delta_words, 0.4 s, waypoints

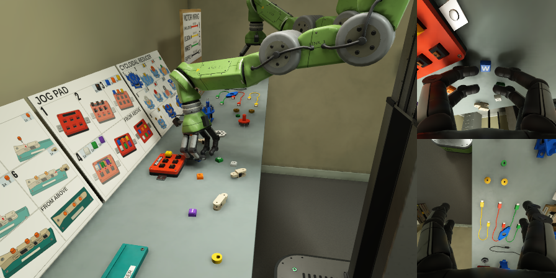R 203 239 1386, 0 100 0, -100 0 8, 126, tips 18 -74 147, 18 74 147, -18 74 147, -18 -74 147. L -18 433 855, 21 96 -16, 61 0 79, 24, tips 18 20 130, 18 -20 131, -18 -20 131, -18 20 131. Base. Camera 445, 0 40 92, 100 1 0

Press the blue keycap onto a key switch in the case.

R near 1 tipaway 0 L down 7 tipaway 0 close 1t500500500i500500500m500500500r500500500
